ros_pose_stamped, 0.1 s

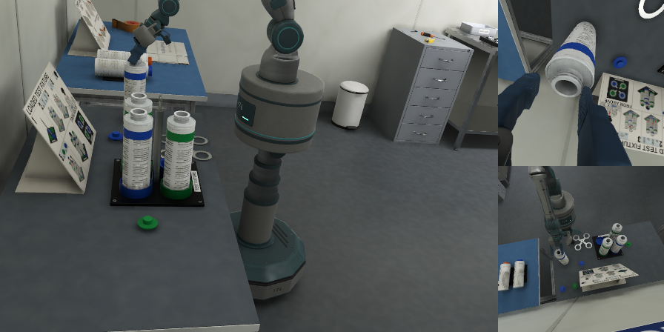R 562 -190 1021, 45 -16 -88, 35 94 0, 66. Base. Camera 1080 1515 1584, -48 -74 -48, -87 47 15
pose: {position: {x: 0.5619, y: -0.1902, z: 1.0212}, orientation: {x: 0.171, y: 0.954, z: -0.043, w: 0.242}}
gripper: {position: 0.0655}
base: {forward: 0.0000, left: 0.0000, turn_left: 0.000}

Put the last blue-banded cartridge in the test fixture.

pose: {position: {x: 0.5615, y: -0.1905, z: 1.0214}, orientation: {x: 0.171, y: 0.954, z: -0.043, w: 0.242}}
gripper: {position: 0.0255}
base: {forward: 0.0000, left: -0.0001, turn_left: 0.000}
